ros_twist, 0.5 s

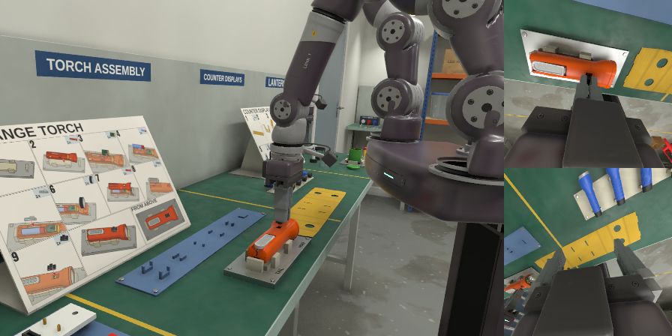R 289 -384 179, 0 0 -100, -64 -77 0, 94. L 352 33 86, 0 0 -100, -41 -91 0, 7. Base. Camera 408 771 350, 2 -98 -22, -100 -3 5

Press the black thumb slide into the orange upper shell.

right_twist: {linear: {x: 0.000, y: 0.000, z: 0.000}, angular: {x: 0.00, y: 0.00, z: 0.00}}
right_gripper: {position: 0.094}
left_twist: {linear: {x: 0.002, y: -0.004, z: -0.030}, angular: {x: 0.00, y: 0.00, z: 0.00}}
left_gripper: {position: 0.000}
cmd_vel: {linear: {x: 0.000, y: 0.000}, angular: {z: 0.000}}
